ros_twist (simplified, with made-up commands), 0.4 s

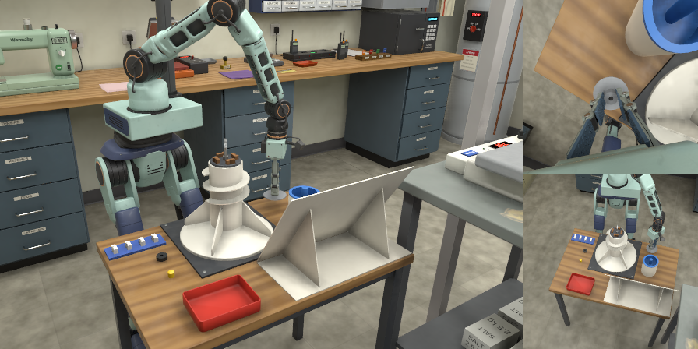R 361 286 70, 0 0 -100, 68 -73 0, 26. Base. Camera 1421 -655 737, -71 58 -40, 63 77 1

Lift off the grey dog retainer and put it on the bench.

twist: {linear: {x: -0.002, y: 0.003, z: -0.095}, angular: {x: 0.00, y: 0.00, z: -0.10}}
gripper: {position: 0.014}
cmd_vel: {linear: {x: 0.000, y: 0.000}, angular: {z: 0.000}}
